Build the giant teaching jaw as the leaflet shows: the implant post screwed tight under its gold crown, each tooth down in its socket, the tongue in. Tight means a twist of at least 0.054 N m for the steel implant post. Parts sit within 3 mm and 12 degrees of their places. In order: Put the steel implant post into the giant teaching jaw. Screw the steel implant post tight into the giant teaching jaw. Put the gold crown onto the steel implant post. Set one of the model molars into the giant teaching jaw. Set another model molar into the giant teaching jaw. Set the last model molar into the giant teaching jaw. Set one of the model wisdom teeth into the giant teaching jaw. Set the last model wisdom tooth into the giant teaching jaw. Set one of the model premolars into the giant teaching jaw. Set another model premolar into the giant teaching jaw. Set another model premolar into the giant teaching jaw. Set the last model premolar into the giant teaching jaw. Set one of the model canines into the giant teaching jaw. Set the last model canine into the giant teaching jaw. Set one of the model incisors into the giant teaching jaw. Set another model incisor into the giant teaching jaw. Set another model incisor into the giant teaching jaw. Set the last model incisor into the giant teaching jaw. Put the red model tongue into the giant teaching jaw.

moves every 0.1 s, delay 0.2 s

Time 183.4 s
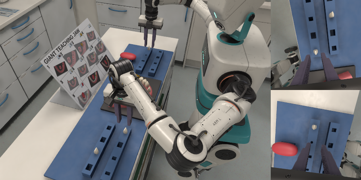C545 R520675524500600499596500471032e582623564 L489671377500600500405500530032e532622318

R500532513501501500500
R500526504
R499515500
R500507500
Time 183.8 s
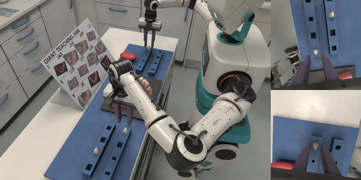C545 R520687532500600500595500470032e587627566 L489671377500600500405500530032e532622318

hold
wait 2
R500500500500500500468
hold
hold
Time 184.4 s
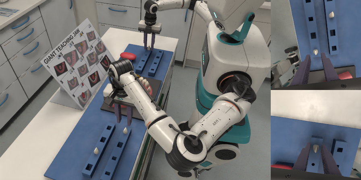C545 R520689532500600500595500470032e587628566 L489671377500600500405500530032e532622318

hold
hold
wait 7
R500494500
R500486499
